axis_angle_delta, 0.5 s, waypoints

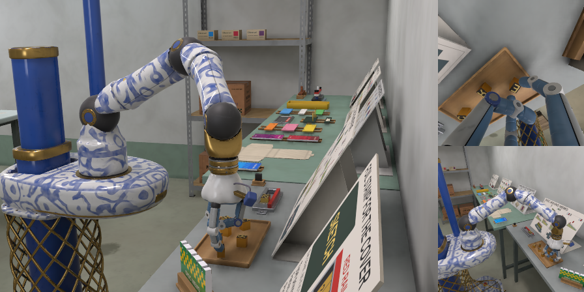R 553 -246 39, 0 -1 -100, -88 -47 0, 36, tips 0 28 103, 21 12 147, -22 13 147. Base. Camera 945 -1113 467, -41 88 -23, 91 42 -2

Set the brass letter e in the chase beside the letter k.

position: 0.0 0.0 -0.8; rotation: -0.15 -0.97 -0.17 0.1; gripper: 3.6; thumb: 0.0 0.0 0.0; index: 0.1 0.0 0.0; middle: 0.0 0.0 0.0
base: 0.0 0.0 0.0
